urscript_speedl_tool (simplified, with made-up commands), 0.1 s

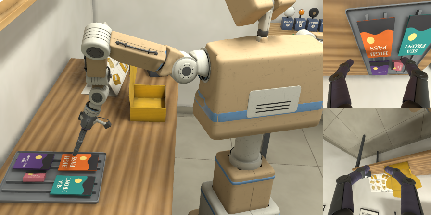R 458 843 1783, -53 77 37, -58 0 -82, 36, tips 0 -26 146, 0 26 147. L -292 935 1372, -37 93 1, -2 0 -100, 117, tips 0 67 146, 0 -66 147. Base. Camera 1048, 2 49 87, 100 -3 0

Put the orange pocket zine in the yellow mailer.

right: speedl(in_tool([0.000, 0.000, 0.000, 0.00, 0.00, 0.00]), a=5)
right: rq_move(182)
right: set_thumb([0.000, 0.000, 0.000])
right: set_index([0.000, 0.000, 0.000])
left: speedl(in_tool([0.048, 0.004, 0.117, 0.00, 0.00, 0.00]), a=5)
left: rq_move(18)
left: set_thumb([0.000, 0.000, 0.000])
left: set_index([0.000, 0.000, 0.000])
set_base([0.000, 0.000, 0.00])
